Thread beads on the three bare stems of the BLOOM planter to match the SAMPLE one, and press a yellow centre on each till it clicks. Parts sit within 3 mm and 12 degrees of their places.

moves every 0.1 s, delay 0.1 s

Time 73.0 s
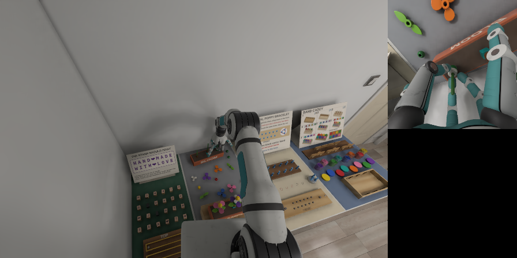C546 R544732425500600500453500589023t500481647i598468640m512516647r489515647l401468640e545601349

Ri511496492m500501499l490497493
R501497499500499500500i509497492r500500499l491497493
R501489499500497500500t500498500i506498494m501502500r498502500l494498494
R501480499500495500500i503499497l496499496
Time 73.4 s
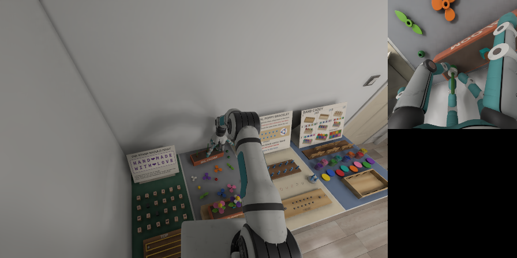C547 R544730424500600500452500588026t500478647i608465633m512517647r488517646l390464632e545599348

R500476499500490500500i502499498m501502500
R500476499500484500500
R501477499500482500500i503499497l499499499
R502478498500482500500i504499496
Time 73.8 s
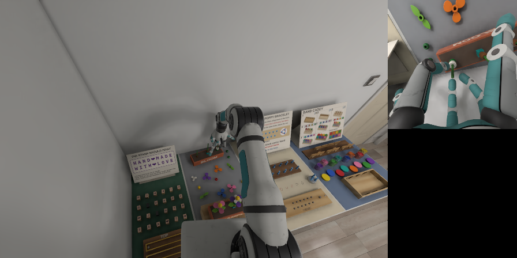C546 R544720425500600500434500575030t500477647i608464633m513519647r486519647l388464629e545591346

R506485493500482500500
R511493488500482500500i503499498
R514501484500482501500
R514506483500482500500i504499496
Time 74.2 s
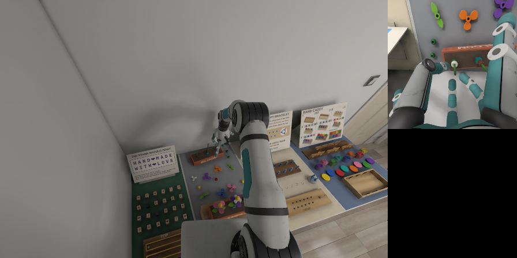C546 R547716421500600501418500557030t500477647i609464632m513519647r486519647l388463629e546587344

R514508484500482500500
R514509484499482500500
R514509484500482500500
R513510484500482500500
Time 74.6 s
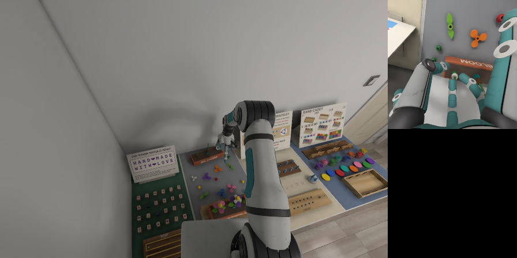C546 R553721414500600500405500532030t500477647i613463629m513519647r486519647l388463629e550585343

R513510484500483500500
R513511484500483500500
R512512485500482500500
R512513486500482500500
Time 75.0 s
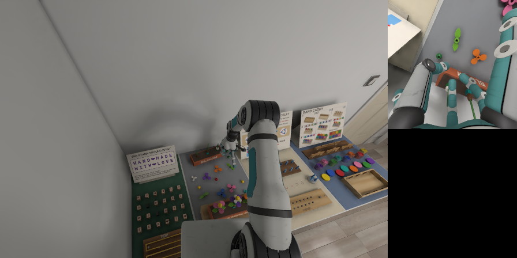C546 R559726407500600500400500501030t500477647i613463629m513519647r486519647l388463629e554584343

R512513485500482500500
R512513486500482500500
R511515487500482500500
R510516488500482500500
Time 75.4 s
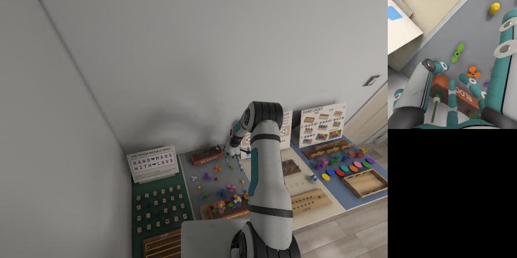C546 R563732402499600500403499477030t500477647i613463629m513519647r486519647l388463629e556586343

R509517489501482500500
R507518491501483500500
R504516494500486499500
R501511498500490499500
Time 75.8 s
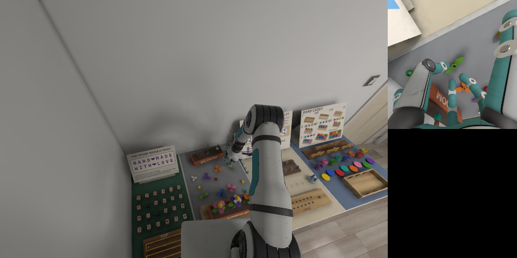C546 R567741398500600500413500450030t500477647i613463629m513519647r486519647l388463629e559591345

R500506499500494500500
hold
hold
hold
hold
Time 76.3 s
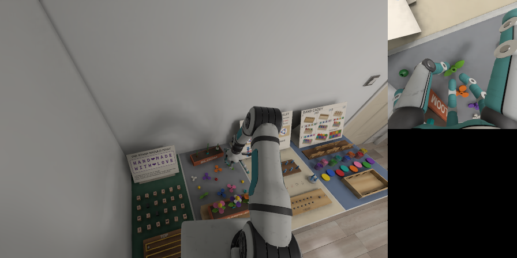C546 R567743398500600500416500445030t500477647i613463629m513519647r486519647l388463629e559593346

R501502500501498500500t500497500m502502500r499502500
R502505501501495500500
R502510501
R501513500
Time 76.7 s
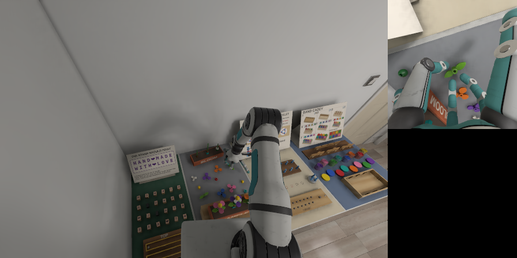C546 R567745398500600500419500442035t500474647i613463629m515521647r485521647l388463629e559595346

R501511499
R500508499500500500500
R501505498r499500500
Rm500499500
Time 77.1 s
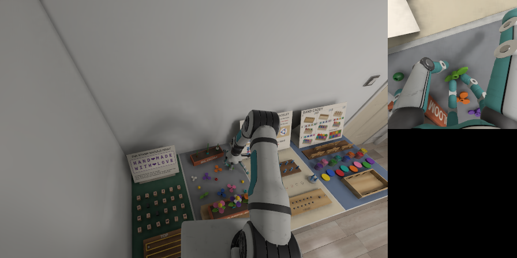C546 R567748399499600500419500442035t500474647i613463629m515522647r486520646l388463629e560598348

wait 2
Rr498501502
hold
Rm501498500
Rr498502503
R501503499
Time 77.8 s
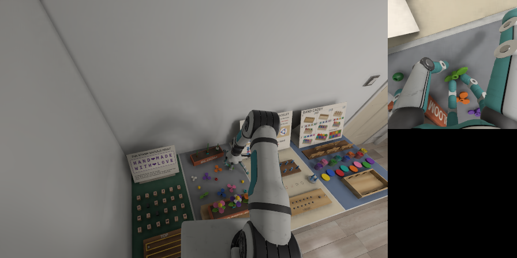C546 R567748399499600500419499442035t500474647i613463629m515522647r485521645l388463629e560598348

R501497499
R502489498r497502503
R501479498m500498499
R500474499m499500499r500499499
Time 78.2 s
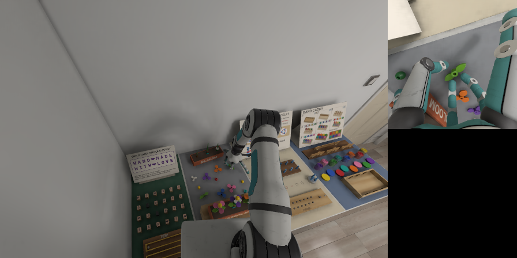C547 R568745398500600500419500442037t500474647i613463629m516520647r483522648l388463629e560596346

R500488499m499501500r501499499
R500505499r502499498
R500509499
hold
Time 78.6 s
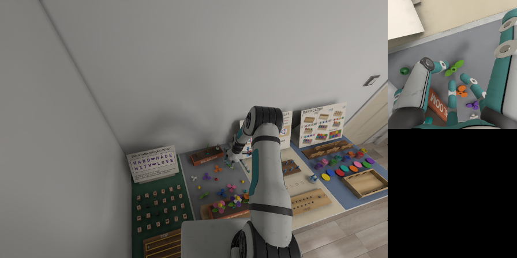C546 R567743398500600500419500442035t500474647i613463629m515521647r485521646l388463629e559593346

hold
hold
R501499499
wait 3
R500496499500504500500t500505499m498497500r501498500
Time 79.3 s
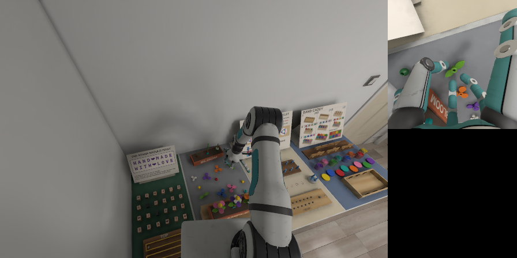C546 R568743398500600500419500442035t500474647i613463629m515521647r485521646l388463629e559593346

R500491499500508500500m497496500r502496500
R500487499500512500500
R500485500500516500500t500502499i499500501m499498499r501499499l501501501
R500484499500517500500t500504498i495501504m498497498r502498498l503501503
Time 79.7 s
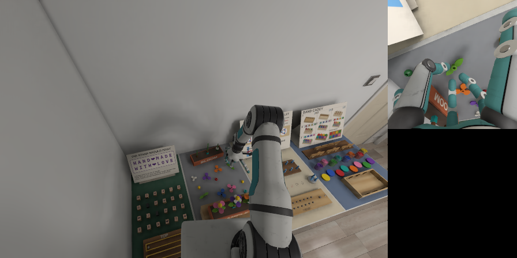C546 R568739398500600500413500451028t500479646i613463629m513518647r486518646l388463629e559590345

R500483499500517500500t500499500i501500500m500499500r500501500l499500500
R500483499500518500500t500502500i499501501m498498500r501498500l501500501
R500483499500518500500t500502500i496502504m498498500r501498500l505502505
R500483499500517500500i494502505m498498499l506502505
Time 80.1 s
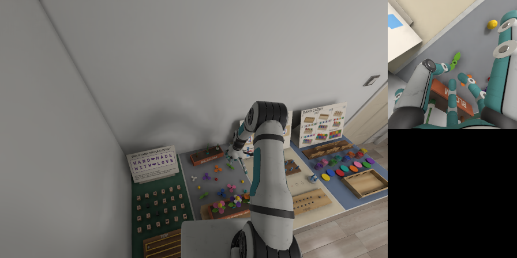C546 R567732398500600500402500480024t500481646i611464630m511516646r488517646l388464630e559583342

R500483499500517500500t500498501i502499498m501502501r500501501l498500498
R500484499500517501500l496499496
R500484499500517501500t500497501m502502501l496499496
R501483499500517500500l496499497
